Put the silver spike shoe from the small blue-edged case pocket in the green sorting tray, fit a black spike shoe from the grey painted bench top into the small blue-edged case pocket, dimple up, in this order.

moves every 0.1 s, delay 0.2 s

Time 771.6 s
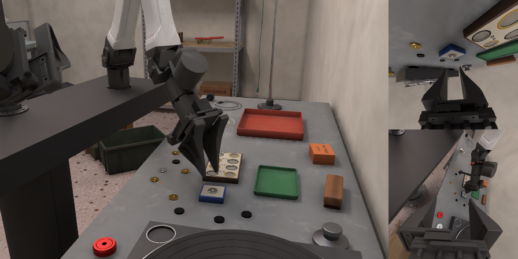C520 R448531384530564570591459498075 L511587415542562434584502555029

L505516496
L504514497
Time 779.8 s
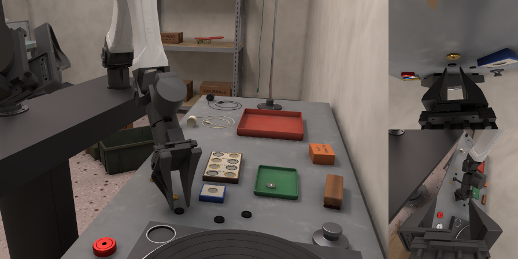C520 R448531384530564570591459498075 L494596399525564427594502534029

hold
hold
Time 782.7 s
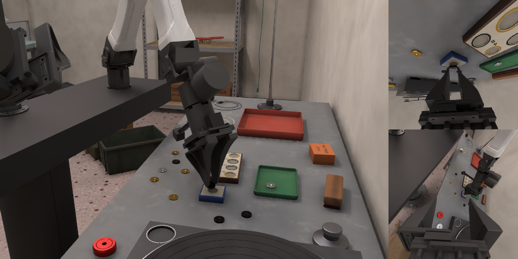C520 R448531384530564570591459498075 L511592414529579446586503551019

hold
L503503498500500500500
L505506498
L505506498
L503505498501500500500
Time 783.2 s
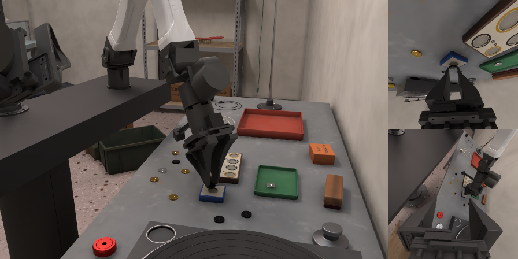C520 R448531384530564570591459498075 L512592414529579446586503552019

L502503498
L504502498
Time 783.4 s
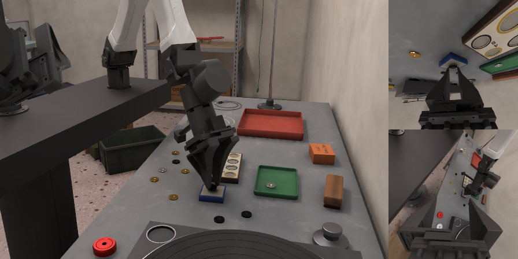C520 R448531384530564570591459498075 L512594414529579446586503552019

L502501497
L501501497499500500500
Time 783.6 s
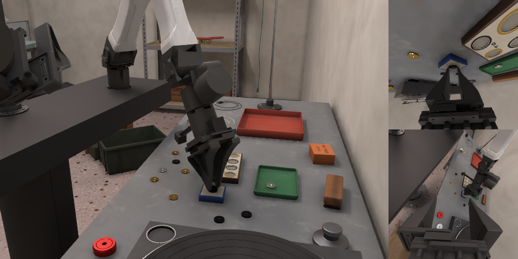C520 R448531384530564570591459498075 L512594414529579447586503552019

L502501499
hold
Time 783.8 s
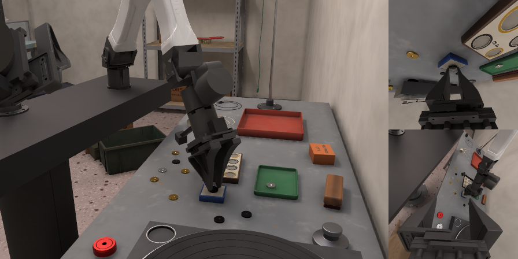C520 R448531384530564570591459498075 L513594413529579447586503552019

hold
hold
hold
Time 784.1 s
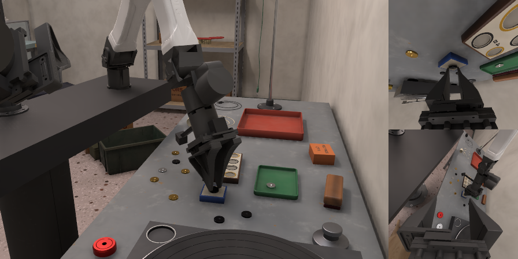C520 R448531384530564570591459498075 L513594413530579446586503552019

hold
hold
L501503499
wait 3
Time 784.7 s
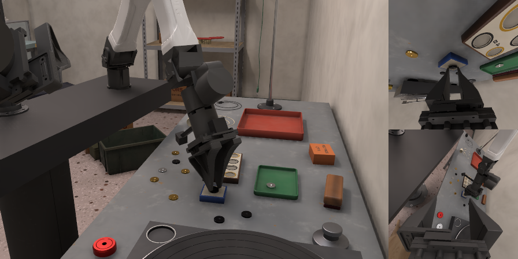C520 R448531384530564570591459498075 L513594413530579446586503552019

L500502500501500500509
hold
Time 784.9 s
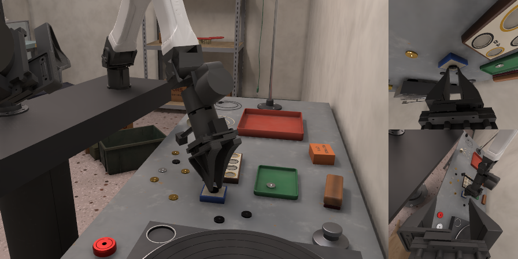C520 R448531384530564570591459498075 L513594413530579446586503552019

hold
hold
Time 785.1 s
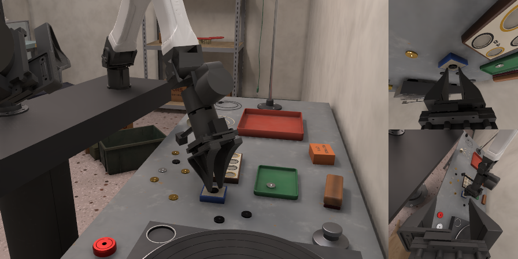C520 R448531384530564570591459498075 L513594413530579446586503551028

L501499500
L501493500
L499486500498500499500
